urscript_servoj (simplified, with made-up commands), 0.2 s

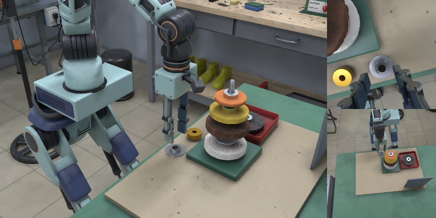R joints 41 20 39 110 -14 55 5, 462 -61 83, 0 1 -100, -1 -100 -1, 45. Torso joints 289. Base. Camera 922 -691 630, -53 67 -53, 78 62 0
servoj([0.7138, 0.3411, 0.6762, 1.9172, -0.2491, 0.9663, 0.0858])
rq_move(172)
set_torso([0.289])
set_base([0.000, 0.000, 0.0000])

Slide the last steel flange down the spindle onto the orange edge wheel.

servoj([0.7104, 0.3455, 0.6735, 1.9203, -0.2533, 0.9598, 0.0898])
